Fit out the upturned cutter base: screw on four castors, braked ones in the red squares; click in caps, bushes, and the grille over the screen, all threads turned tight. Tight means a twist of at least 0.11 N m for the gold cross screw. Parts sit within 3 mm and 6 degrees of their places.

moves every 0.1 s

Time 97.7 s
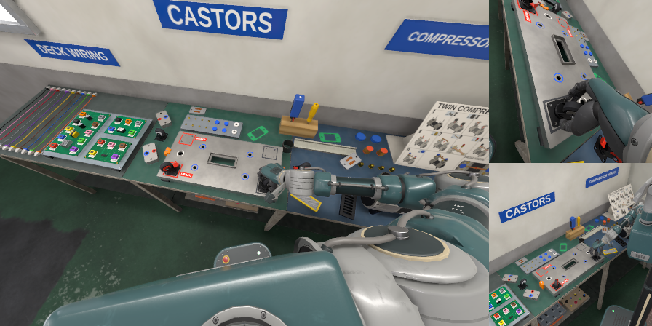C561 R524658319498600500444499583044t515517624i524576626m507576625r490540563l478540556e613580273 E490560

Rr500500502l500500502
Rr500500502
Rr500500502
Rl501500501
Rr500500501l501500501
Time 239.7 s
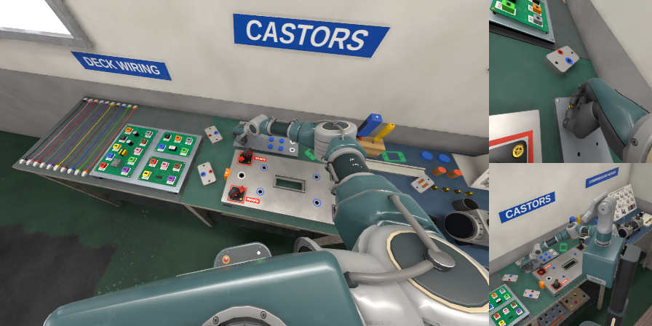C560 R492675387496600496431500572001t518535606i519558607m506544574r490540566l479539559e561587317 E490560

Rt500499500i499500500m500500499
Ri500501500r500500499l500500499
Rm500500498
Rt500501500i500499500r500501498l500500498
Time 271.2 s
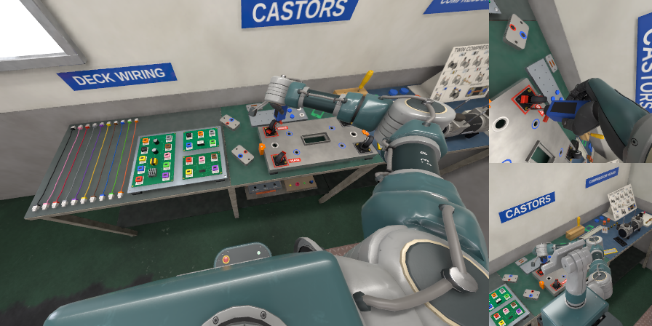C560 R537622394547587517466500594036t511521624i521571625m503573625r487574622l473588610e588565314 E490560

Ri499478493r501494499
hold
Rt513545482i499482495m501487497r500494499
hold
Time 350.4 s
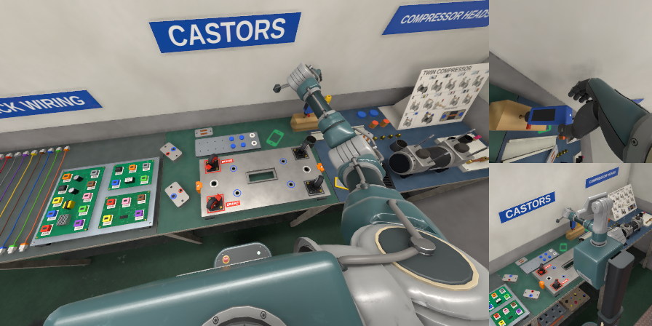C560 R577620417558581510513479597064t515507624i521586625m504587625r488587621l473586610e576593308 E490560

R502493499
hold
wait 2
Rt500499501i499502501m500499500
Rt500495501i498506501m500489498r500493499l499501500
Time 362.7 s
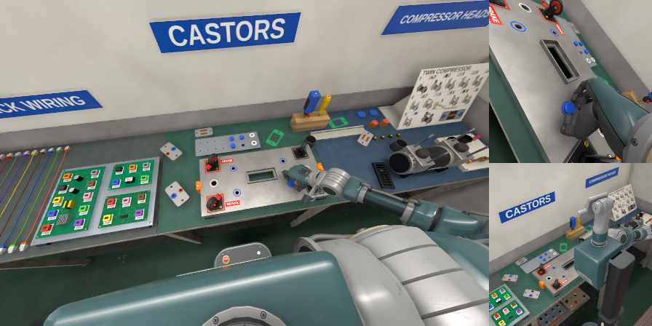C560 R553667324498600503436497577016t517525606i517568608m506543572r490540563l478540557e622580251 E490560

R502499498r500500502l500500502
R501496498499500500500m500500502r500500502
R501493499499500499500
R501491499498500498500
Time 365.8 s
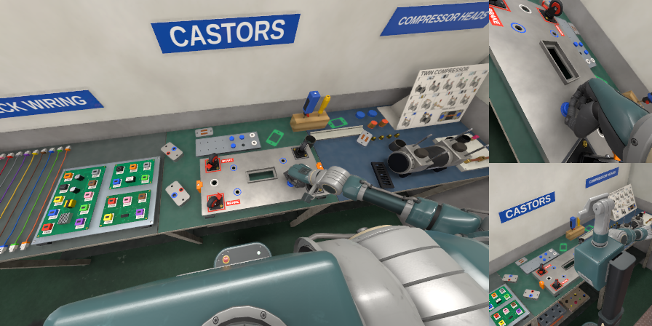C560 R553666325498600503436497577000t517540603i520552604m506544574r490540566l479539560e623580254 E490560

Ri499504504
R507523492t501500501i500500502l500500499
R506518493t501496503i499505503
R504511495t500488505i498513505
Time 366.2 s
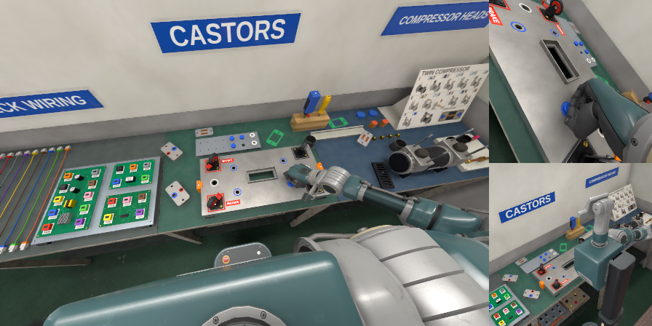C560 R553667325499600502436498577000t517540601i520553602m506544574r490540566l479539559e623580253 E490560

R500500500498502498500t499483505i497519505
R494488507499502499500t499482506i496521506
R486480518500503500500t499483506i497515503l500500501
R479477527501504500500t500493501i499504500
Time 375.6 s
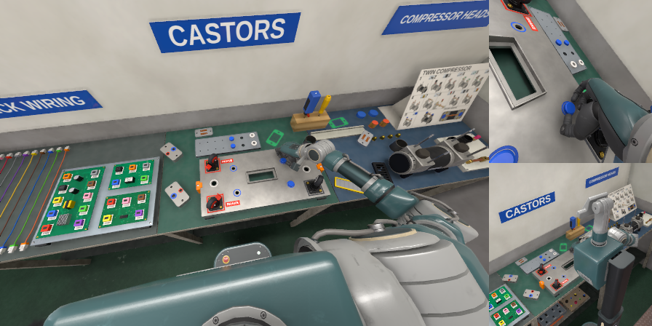C560 R548666352498600502436497577017t517524606i517569607m506543570r490541562l478540556e609598265 E490560

Rm500500503r500500502l501499503
R501499499m500500502r500500502
R501497499r500500502
R501494499499500499500m500500501l500500501
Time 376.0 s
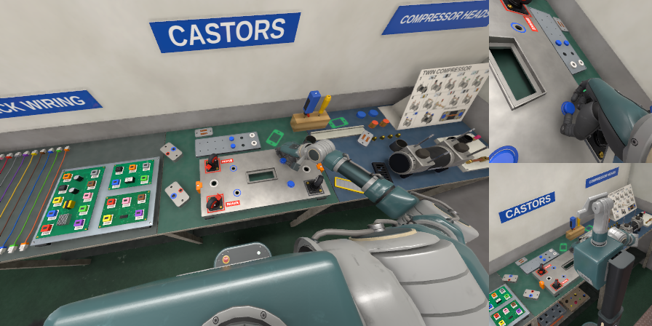C560 R547666352498600502436497577016t517525606i517569608m506543574r490540565l479539559e610598265 E490560

R501491499498500498500
R501492500
R501496499
hold
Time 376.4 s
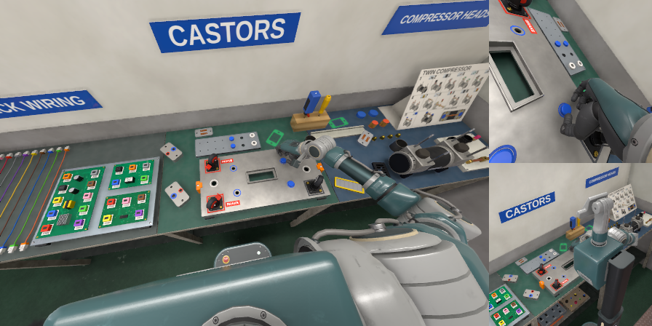C560 R548663353499600500436499577016t517525606i517569608m506543574r490540566l478539560e610597266 E490560

hold
hold
R501502499t500505500i500495500
R501503499
R501503499i500495500
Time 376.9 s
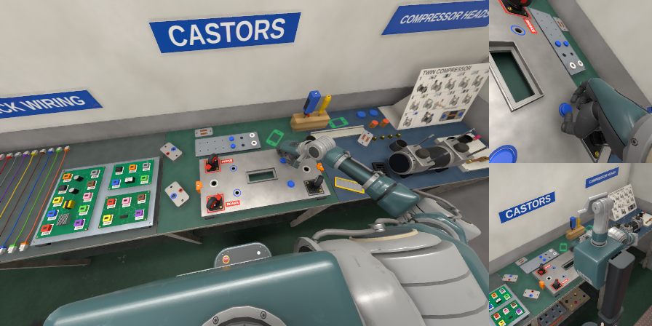C560 R547663352499600500436499577010t517529606i517565608m506543574r490540566l478539560e610597266 E490560

R501502499i501495500
R501502499t500501500i501495500
R501502499t500502500i501495500
R501502499t500503500i500495500
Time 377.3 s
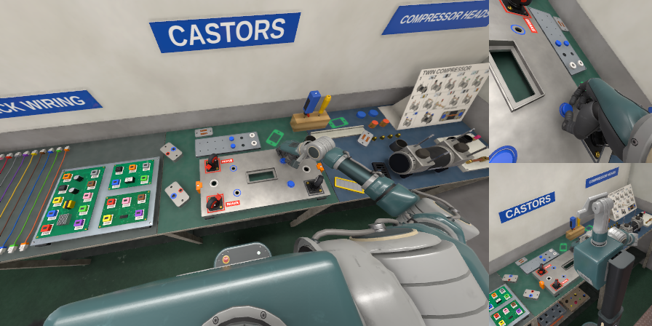C560 R547664352499600500436499577005t517531606i519559608m506543574r490540566l478539560e610597266 E490560

R501502499t500504500i500495500
R502502499t500504500i500495500
R502502499t500503500i501495499
R502503499t500503500i501496499
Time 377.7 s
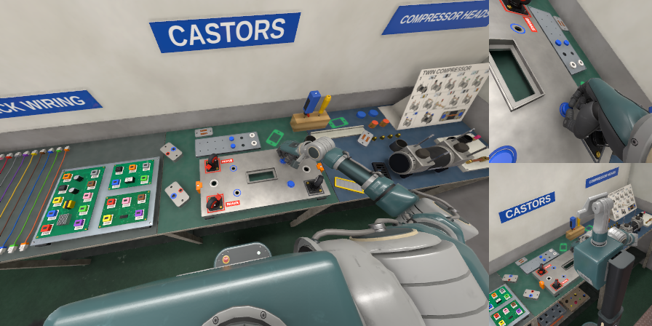C560 R547664353499600500436499577000t517536606i519553608m506543574r490540566l478539560e609598266 E490560

R501505498t500503500
R502508497t500503500
R503512496t500503500
R504516495t500503501
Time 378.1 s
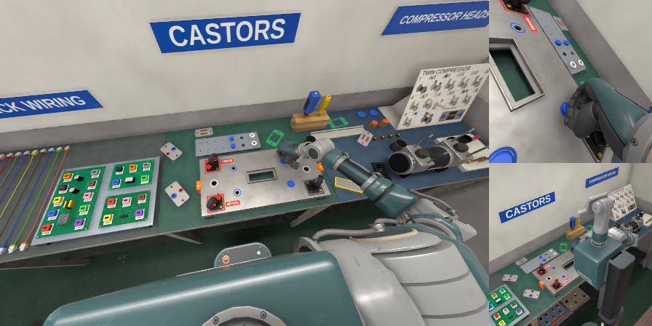C560 R548665353499600501436498577000t517539605i520551606m506543574r490540566l478539560e609598266 E490560

R505519494499500499500t500503501
R505523493
R506525493
R506525493
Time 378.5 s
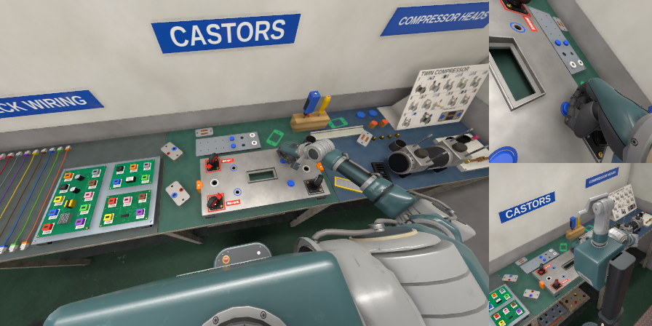C560 R548666355498600503436497577000t517540604i520552605m506543574r490540566l478539560e610599267 E490560

R506525493
Ri499503503
Rt501501500i500499501
Rt503512494i502489495m500500497r500500498l500501498
R505524493t504521487i504481489r500500497l501500497
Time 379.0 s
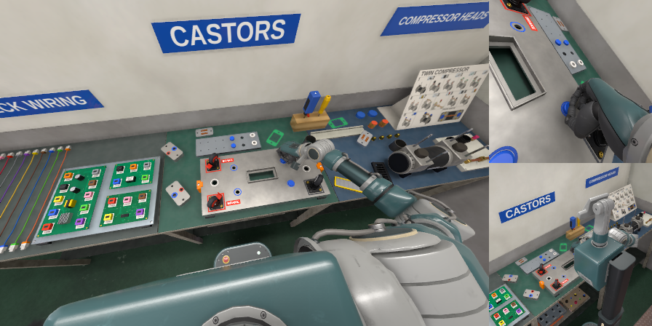C560 R548666355498600502436497577000t517541601i520553602m506543573r490540565l478539559e610599268 E490560

R506524492t505523486i504479488m500500497r500500497l501501497
Rm500500497r500500497l501501497
R506525492m500500497r500500497
Rm500500497r500500497l500500498
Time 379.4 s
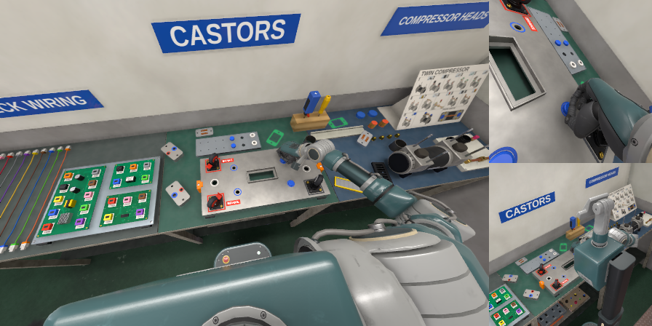C560 R548666355497600503436496577000t518542601i520553602m506544569r490540561l479540555e610599267 E490560

Rm500500497r500501497l500500498
Rm500500497l500500498
Rm500500497r500501497l500501498
R506524492
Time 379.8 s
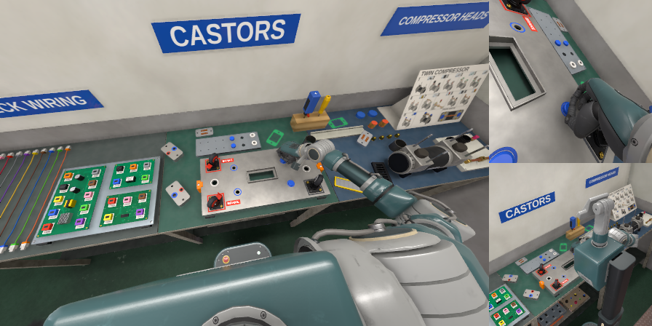C560 R548666355497600503436496577000t518542601i520553602m506544565r490541558l478541553e610599267 E490560

R505520493t503514494i502487495m500500501r500500501l500500501
R504513494t501497503i499505503m500500506r500499504
R499502497t499482505i497518505m500500509r500499508l500499504
R491491502i496521505m500500506
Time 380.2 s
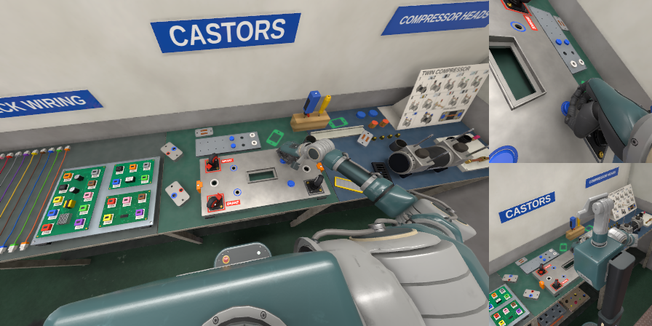C560 R548666353499600501436499577000t518539602i519557603m506543570r490540561l478540554e609598267 E490560

R478481508499499499500t499481506i496521505
R467476513501499500500t500489502i499507501m500500502r500500502l500500502
R458481517501498500500t500496500i500499500
R452490520t500500499
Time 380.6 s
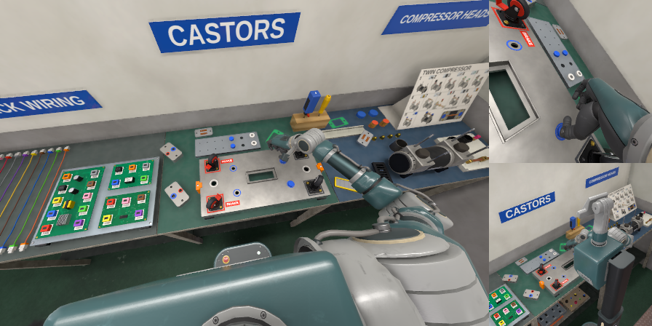C560 R535658358500600500435499576024t517520607i516575608m506543574r490540566l478540557e603602273 E490560

R449496521501498501500l501500501
R449500521501498501500l501499502
R450503521501498501500t500501500l501500501
R450506521501498500500l500500501
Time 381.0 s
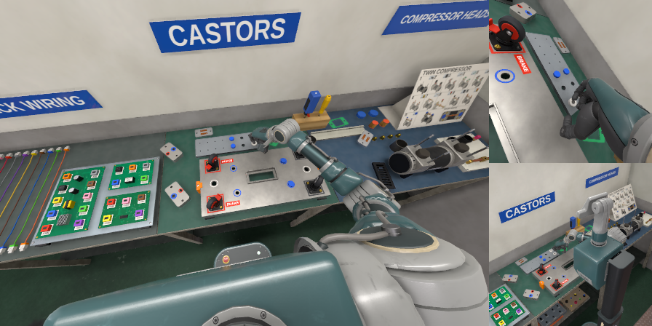C560 R514657366499600501433499574022t517521606i517573608m506543575r490540566l479539559e586610284 E490560

R451511520501498500500l500500501
R453516519501498501500
R459522517501498501500
R466526514
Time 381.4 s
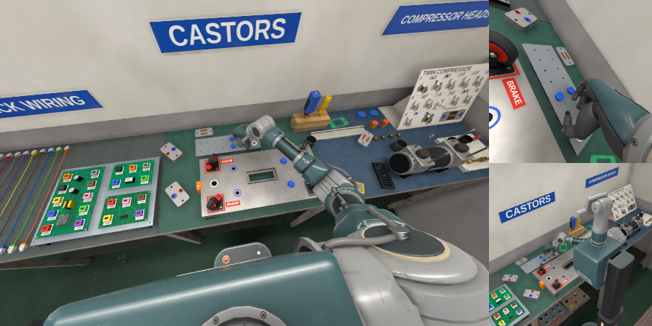C560 R494663374498600501430498572021t517522607i517573608m506543575r490540566l479539560e568614293 E490560

R475526510501499500500
R484524505
R493518502
R499514500
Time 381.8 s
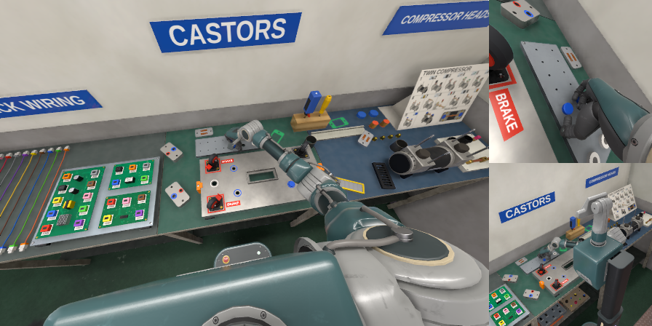C560 R486673378499600501430498571021t517522607i517573608m506543575r490540566l479539560e558615295 E490560

R502509499
R502506498500500501500
hold
hold
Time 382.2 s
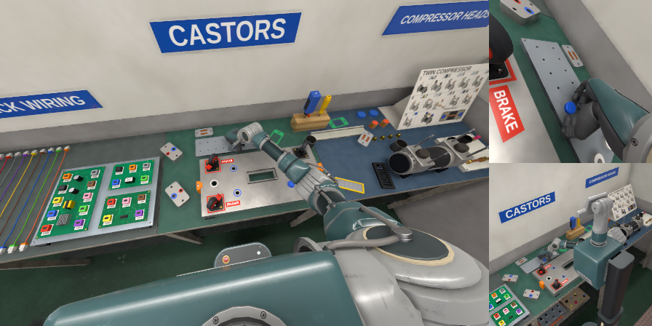C560 R486675378498600502430497571021t516522606i517573608m506543575r490540566l479539560e557615295 E490560

Rt500502500i500497500
Rt501504500i501495500
Ri501495500
Ri501495500
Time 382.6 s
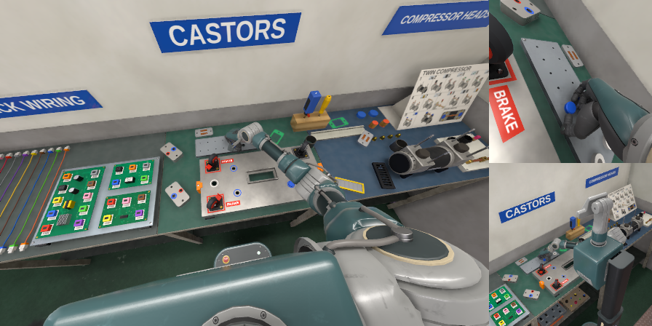C560 R486675378498600502430497571016t517525606i518567607m506543575r490540566l479539560e557615295 E490560

R501502498t500502500i500495500
hold
Rt501503501
Rt500500501m500500499l500500499
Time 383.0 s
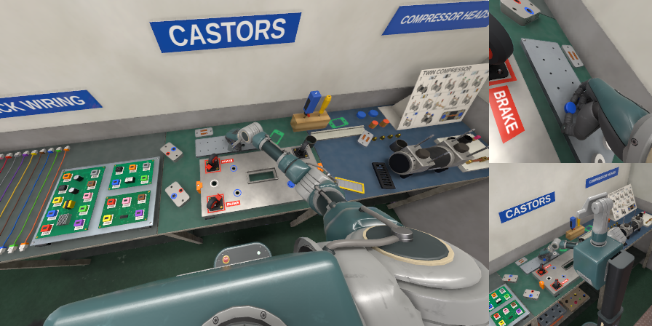C560 R486675378498600502430497571012t517527606i518564608m506543575r490540566l479539560e557615295 E490560

Rt500501500i500498499m500500497r500500498l500500498
Rt500502500i500497499r500500497l500500497
Rm500500497r500500497
Rm500500497r500500497l501501498
hold
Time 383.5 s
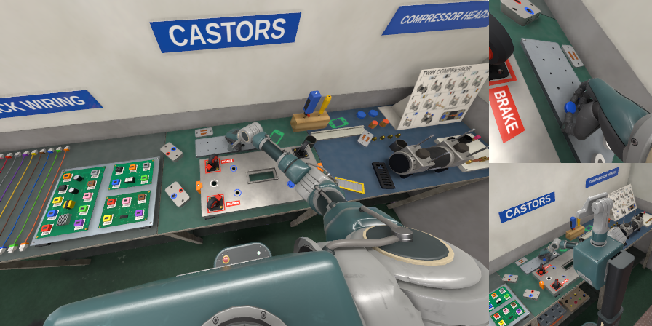C560 R486675378498600502430497571011t517528606i518564608m507543570r490540563l479540557e557615295 E490560

hold
Rm500500499r500501499l500500499
hold
R501501499
R501500499
R502498499
R502495499
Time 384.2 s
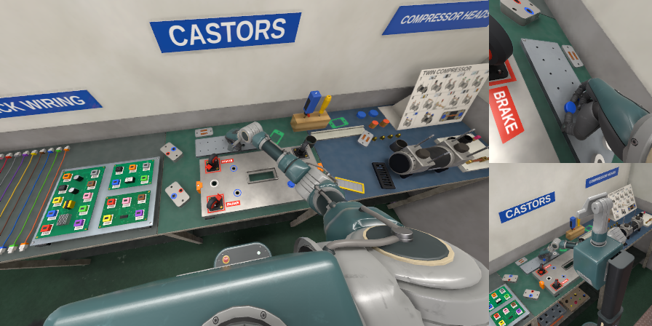C560 R486675378498600501430497571011t517528607i518564608m507543569r490541561l479540555e557615295 E490560

R502490498
R501484496
R502478491
R503474484500501500500
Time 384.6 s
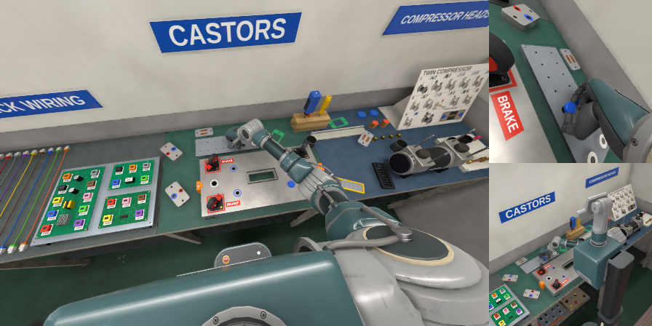C560 R486669377498600502430497571011t517528607i518564608m507543569r490541561l479540555e560615295 E490560

R504471475
R505471467500502500500
R505476458
R505483453500502500500
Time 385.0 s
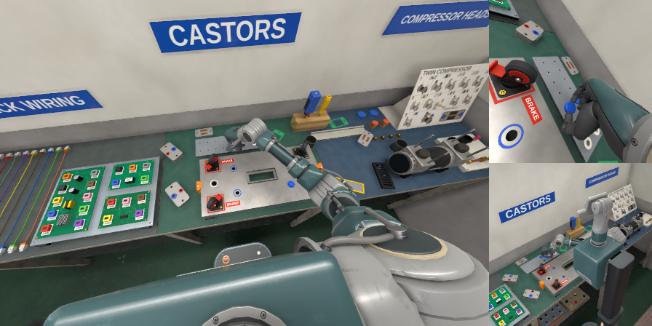C560 R488657364498600502431497573011t517528607i518564608m507543569r490541561l479540555e569616289 E490560

R506492449
R507498447499502500500
R507501445
R507501445499502500500
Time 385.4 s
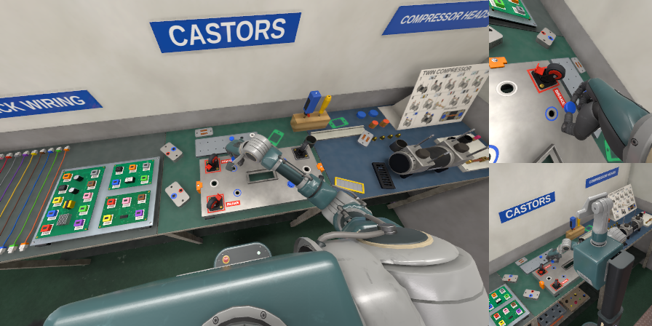C560 R490655344498600502433497574011t517528607i518564608m507543569r490541561l479540555e577620277 E490560

R507503445
R507506447500502500500
R507511451e510504472
R505515457500501500500e507503475
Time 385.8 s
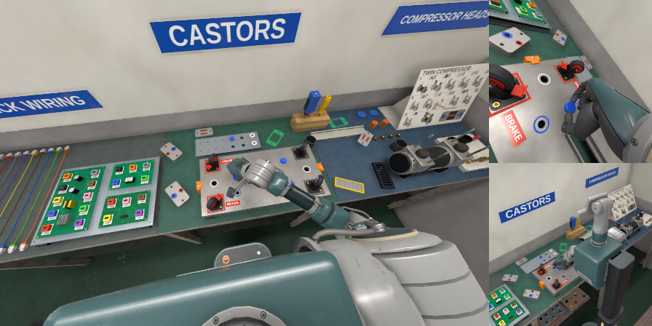C560 R493657323498600503435497576011t517528607i518564608m507543569r490541561l479540555e584622263 E490560

R504517468499501500500
R503516478
R502513488
R502508495
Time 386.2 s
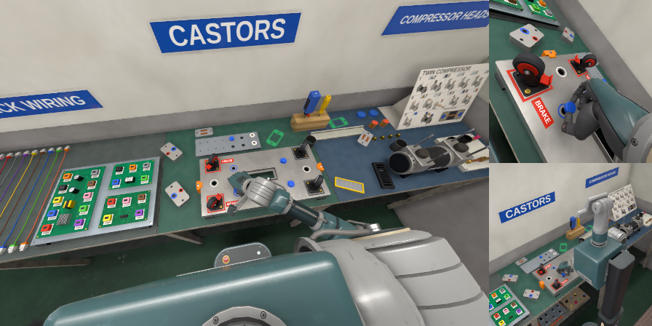C560 R494663313499600502436498577011t517528607i518564608m507543569r490541561l479540555e587622255 E490560

R501504499
hold
hold
hold
R502502499
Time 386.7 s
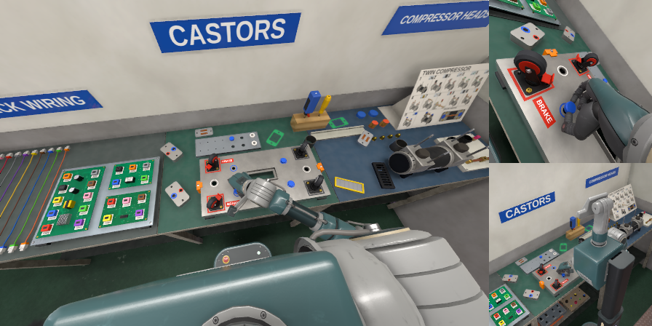C560 R494664313499600502436498577011t517528607i518564608m507543569r490541561l479540555e586622255 E490560

R502503499
R502505499
R502505499
R501505499
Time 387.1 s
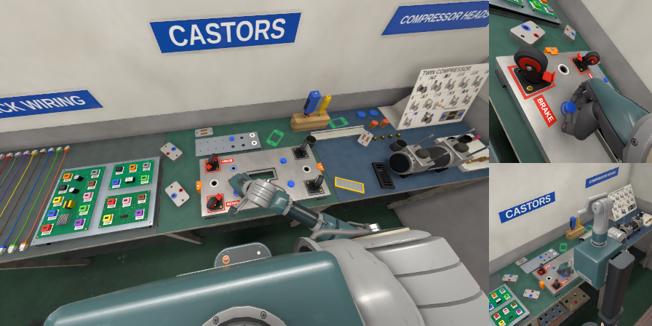C560 R494666313499600502436498577011t517528607i518564608m507543569r490541561l479540555e587622254 E490560

R501504499
R501503499
hold
hold
hold
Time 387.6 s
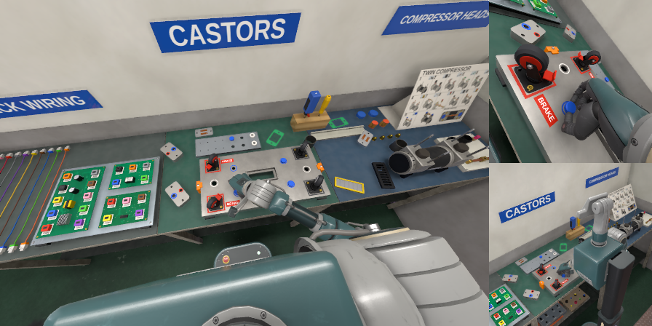C560 R494667313499600502436498577011t517528607i518564608m507543569r490541561l479540555e586622254 E490560

Rt500500499i500499500
Rt499500500i500499500
Rt500499500i500501500
Rt500498500i500502499
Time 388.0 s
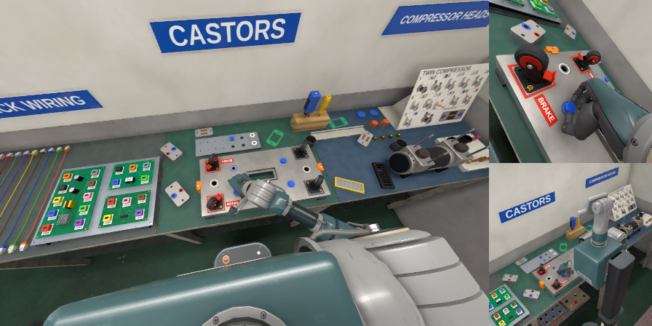C560 R494667313499600502436498577013t517527607i517565608m507543569r490541561l479540555e587622254 E490560

Rt500497500i500503500
Rt500497500i500503500
Rt500499500m500500502r500500502l500500501
Rm500500504l500499502
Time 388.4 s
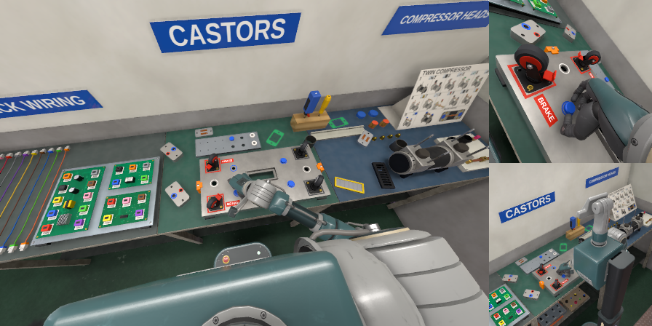C560 R494667313499600502436498577017t517524607i517569608m507543570r490541562l479540556e587622254 E490560

Rm500500504r500499503l500499503
Rm500500503r500500502
R501499499r500500502l500500502
R501497499m500500501r500500502
